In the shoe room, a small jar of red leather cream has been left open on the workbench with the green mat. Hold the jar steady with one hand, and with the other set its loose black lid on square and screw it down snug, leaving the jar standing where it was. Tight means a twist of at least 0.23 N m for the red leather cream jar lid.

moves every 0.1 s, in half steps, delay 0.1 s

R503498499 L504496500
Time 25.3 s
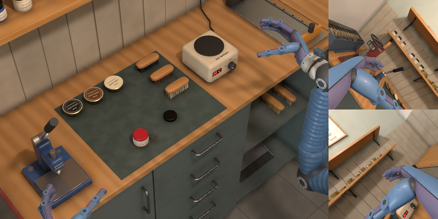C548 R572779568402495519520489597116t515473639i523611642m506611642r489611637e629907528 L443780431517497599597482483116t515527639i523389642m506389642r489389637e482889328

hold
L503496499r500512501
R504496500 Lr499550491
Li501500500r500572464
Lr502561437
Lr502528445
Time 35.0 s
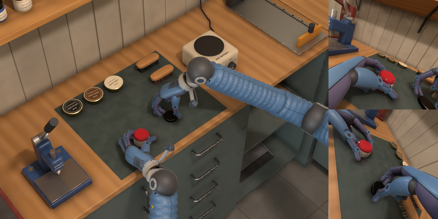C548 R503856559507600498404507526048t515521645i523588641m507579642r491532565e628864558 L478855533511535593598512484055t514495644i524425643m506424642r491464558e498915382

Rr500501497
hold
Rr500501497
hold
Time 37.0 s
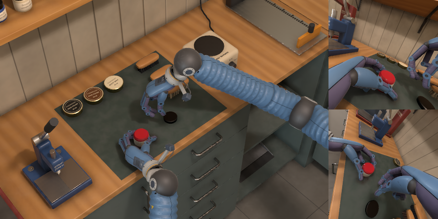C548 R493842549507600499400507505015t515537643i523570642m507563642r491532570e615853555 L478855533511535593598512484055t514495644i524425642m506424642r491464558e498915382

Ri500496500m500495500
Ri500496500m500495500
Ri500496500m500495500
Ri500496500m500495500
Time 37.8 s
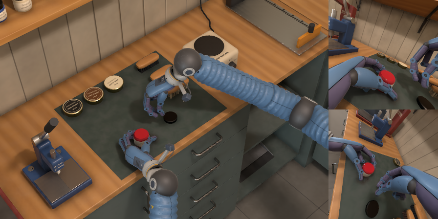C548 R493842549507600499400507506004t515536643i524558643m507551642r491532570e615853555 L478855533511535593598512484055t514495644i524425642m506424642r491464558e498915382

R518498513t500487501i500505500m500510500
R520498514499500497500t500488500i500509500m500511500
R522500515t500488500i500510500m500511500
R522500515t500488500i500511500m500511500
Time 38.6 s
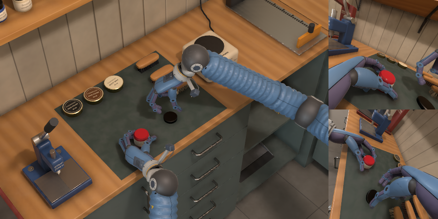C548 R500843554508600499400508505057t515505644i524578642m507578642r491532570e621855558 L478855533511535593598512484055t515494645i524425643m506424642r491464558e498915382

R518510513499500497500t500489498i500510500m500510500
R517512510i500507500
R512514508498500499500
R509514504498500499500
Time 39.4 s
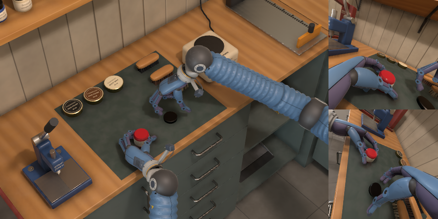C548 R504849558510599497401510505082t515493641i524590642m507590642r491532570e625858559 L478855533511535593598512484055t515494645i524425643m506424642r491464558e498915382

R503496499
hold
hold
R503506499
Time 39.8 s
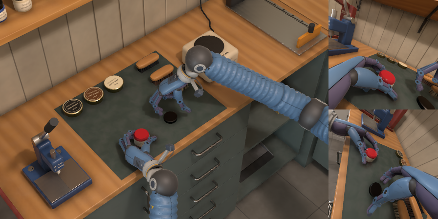C548 R504849557510599497401510505082t515493641i524590642m507590642r491532570e625858559 L478855533511535593598512484055t515495644i524425643m506424642r491464558e498915382

R503518499503500499500
R503526499
R503524499500500500500
R504520500
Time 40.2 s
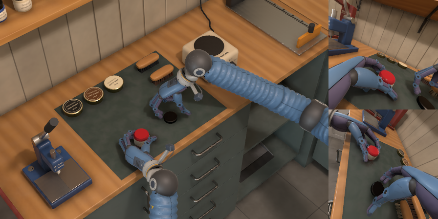C548 R504854557511599498401511505082t515493641i524590642m507590642r491532570e626860559 L478855533511535593598512484055t514495644i524425643m506424642r491464558e498915382

R504516500
R503514499
R503518499
R504520502
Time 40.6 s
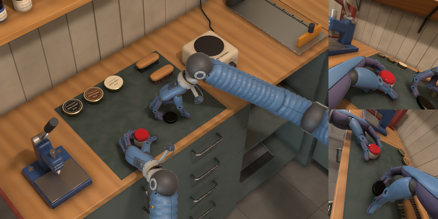C548 R504856557509600497401509505081t515493641i523589642m506589641r491532570e627862558 L478855532511535593598512484055t514495644i524425643m506424642r491464558e498915382

hold
Rm500502502
hold
R503518499i500500501m499501502
Rt500504501i500496501m500497501
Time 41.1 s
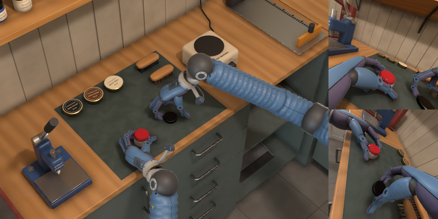C548 R504856557507600497400507505080t515493641i524589641m507588641r491532570e628864558 L478855532511535593598512484055t514495644i524425643m506424642r491464558e499915382

Rt500505501i500495501m500495501
R504520500i500495501
Rt500504501i500495501m500495501
Rt500505501i500495501
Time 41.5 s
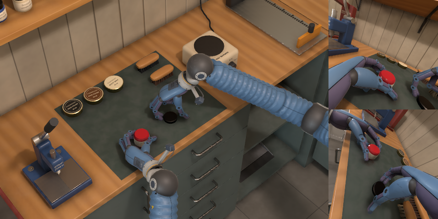C548 R503856557507600498400507505074t515498642i523587641m506586641r491532570e628864558 L478855532511535593598512484055t515495644i524425643m506424642r491464558e498915382

hold
Rt500504500
Rt500504500i500495501
Rt500504501
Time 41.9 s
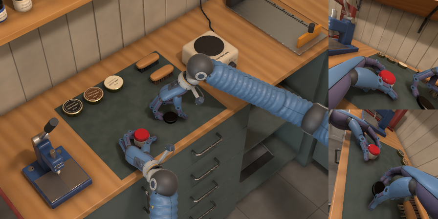C548 R503856557506600498400507505068t515503643i523586642m506586641r491532570e628864558 L478855532511535593598512484055t515495644i524425643m506424642r491464558e498915382

Rt500505501 Lt502487502
Rt500505501i500500501m500500501
hold
Rt500503500
R506520501t500503500m500500501
Rt500503500m500500501
Rt500504500
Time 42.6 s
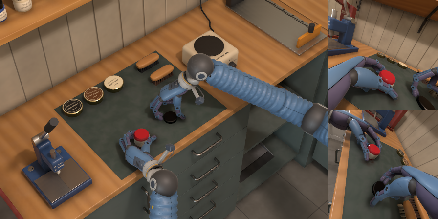C548 R503856557507600498400507505061t515512644i523587641m506587641r491532570e628864558 L478855533511535593598512484055t515494645i524425643m506424642r491464558e498915382

Rt500504500
Rt500504500
Rt500505500
Rt500505500
Rt500505500
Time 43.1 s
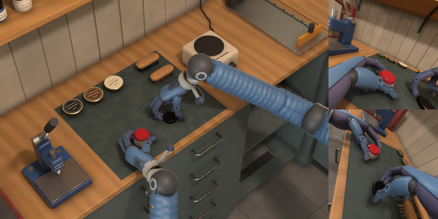C548 R503856557507600497400507505055t515517644i523587641m506587641r491532570e628864558 L478855532511535593598512484055t515494645i524425643m506424642r491464558e498915382

Rt500505500
Rt500505500
Rt500505500
Rt500505500 Lt500487501
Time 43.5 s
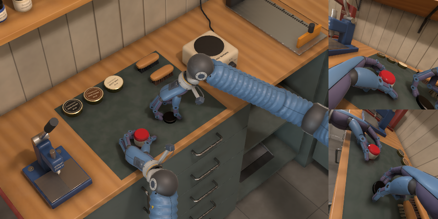C548 R503856557507600497400507505049t515523644i523587641m506587641r491532570e628864558 L478855533511535593598512484055t515494645i524425643m506424642r491464558e498915382

Rt500501500m500499501
Rt500505500i500496501m500497501r500500499
Rt500509500i500494500m500495500r500500496
Rt500510500
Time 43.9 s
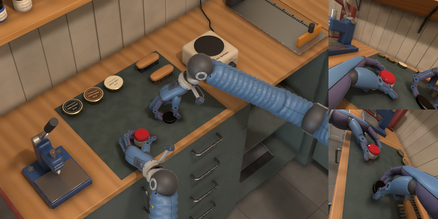C548 R503856557507600497400507505047t515525644i523587641m506587641r491532570e628864558 L478855533511535593598512484055t515495644i524425643m506424642r491464558e498915382

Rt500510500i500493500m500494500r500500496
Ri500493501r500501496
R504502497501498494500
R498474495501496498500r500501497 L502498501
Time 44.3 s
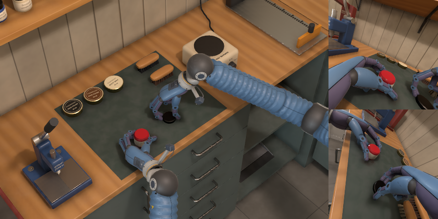C548 R503856557507600497400507505045t515527645i524587641m507587641r491532564e628864558 L478855533511535593598512484055t514495644i524425643m506424642r491464558e498915382

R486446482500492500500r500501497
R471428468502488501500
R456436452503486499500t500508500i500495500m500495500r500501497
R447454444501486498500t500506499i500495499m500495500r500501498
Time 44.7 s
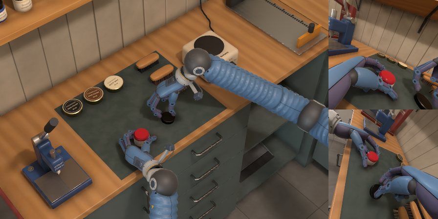C548 R500848554506600499400506499031t515535645i523581642m506582641r491534560e622858558 L478855533511535593598512484055t515495644i524425643m506424642r491464558e498915382

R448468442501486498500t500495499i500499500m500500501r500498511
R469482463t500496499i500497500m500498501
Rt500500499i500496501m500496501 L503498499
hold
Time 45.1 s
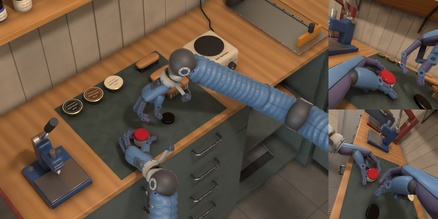C548 R490841544508600500401508490029t515534644i524577642m506579642r491532568e611852553 L478855533511535593598512484055t514495644i524425643m506424642r491464558e498915382

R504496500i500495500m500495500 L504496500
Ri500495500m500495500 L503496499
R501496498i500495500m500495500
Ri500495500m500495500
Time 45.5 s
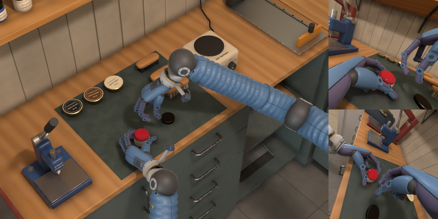C548 R490840543508600500401508491018t515538643i524571642m506572642r491532571e611852553 L478855533511535593598512484055t514495644i524425643m506424642r491464558e498915382

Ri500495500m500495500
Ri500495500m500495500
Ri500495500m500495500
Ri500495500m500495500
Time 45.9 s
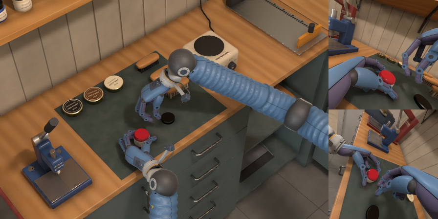C548 R489840543508600500401508491012t515538643i524564642m506566642r491532571e611852553 L478855533511535593598512484055t514495644i524425643m506424642r491464558e498915382

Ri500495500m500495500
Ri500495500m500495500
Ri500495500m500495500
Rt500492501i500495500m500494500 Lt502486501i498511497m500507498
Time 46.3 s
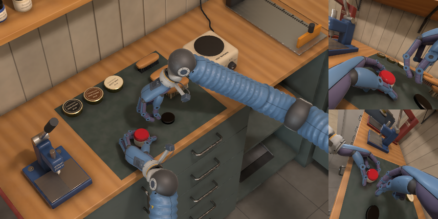C548 R489840543508600500401508491005t515538643i524558642m506559642r491532571e611852553 L478855533511535593598512484055t514495644i524425643m506424642r491464558e498915382

R509498504t500489501i500500499m500499500e506498505
R516498512t500486501i500505500m500504500e518492513
R522498519t500488501i500509500m500509500e523488518
R522496519t499488500i500511500m500510500e523486518
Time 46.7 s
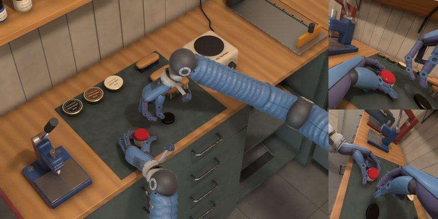C548 R491841545508600500401508491013t515528644i524556642m506557642r491532571e613851555 L478855533511535593598512484056t515495644i523425643m506424642r491464558e498915382

R522500519498500499500t500488500i500511500m500511500e520494514
R521500517t500488499i500511500m500511500
R522504519t500488499i500511500m500511500
R522502519t500489499i500510500m500511500
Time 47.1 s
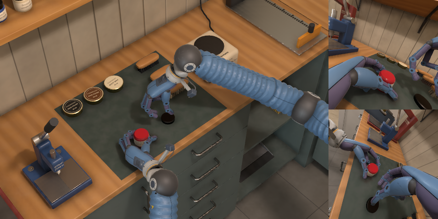C548 R495841549508600500401508490042t515513644i524570642m506570642r491532571e618849558 L478855533511535593598512484056t515495644i523424643m506423642r491464558e499915382

R522502519501500498500t500489499i500510500m500510500
R521504517t500489498i500511500m500510500
R521506517498500499500t500489498i500511500m500510500
R519508516498500499500t500490501i500511500m500511500
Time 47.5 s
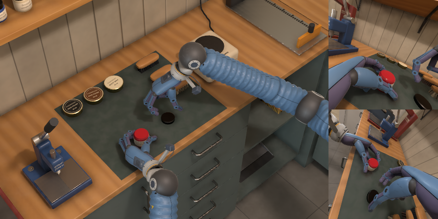C548 R499843553509600500401509491070t515499643i524584642m506584642r491532571e622850560 L478855533511535593598512484056t515495644i523424643m506423642r491464558e498915382

R517512515t500491499i500508500m500509500
R515516514
R513516511 Lt500487502i499512498
R510514507498500499500
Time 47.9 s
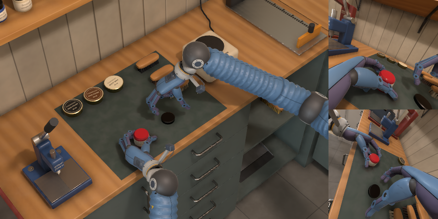C548 R502846556509600499401509490093t515487642i524595642m506596642r491532571e625853561 L478855533511535593598512484056t515495644i523424643m506423642r491464558e499915382

R507512503
R504510502
hold
hold
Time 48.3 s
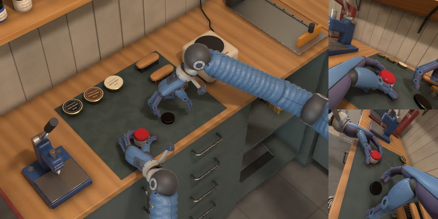C548 R503849557510600498401510490093t515487642i524596642m506596642r491532571e627855561 L478855533511535593598512484056t515495644i524425643m506424642r491464558e498915382

hold
R503510499501502498500
R505522498
R505526498
